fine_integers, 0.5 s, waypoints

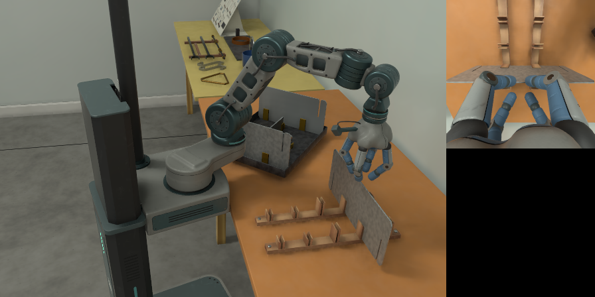R 452 -298 194, -1 1 -100, 86 50 0, 32, tips 0 -25 157, 26 0 157, 0 26 157, -26 0 157. Base. Camera -308 -1031 850, 36 78 -51, 91 -42 1
45199,-29842,19366,-15620,-27168,-40,3232,0,-2545,15737,2556,0,15725,0,2587,15726,-2581,0,15720,0,0,0

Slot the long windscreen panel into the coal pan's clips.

45108,-29794,18528,-15636,-27230,2,3086,0,-2291,15738,2362,0,15723,0,2331,15729,-2375,0,15722,6,0,1
